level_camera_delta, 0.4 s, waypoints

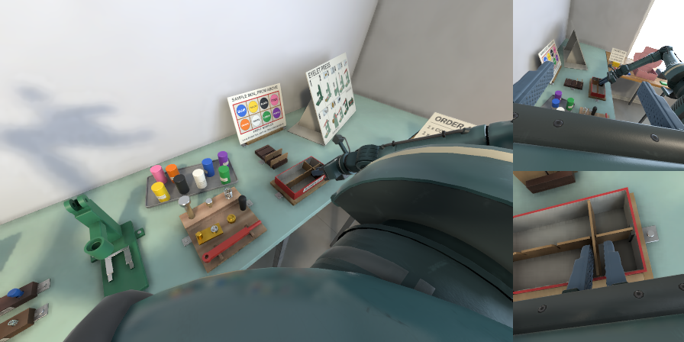R 233 479 480, -38 76 52, 80 -1 60, 16. L -399 37 210, 82 7 57, 57 -7 -82, 110. Base. Head -36 45. Camera 517, 0 70 71, 100 0 0

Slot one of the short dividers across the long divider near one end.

R499485502500500500500 L500501500 B500500500 E503496
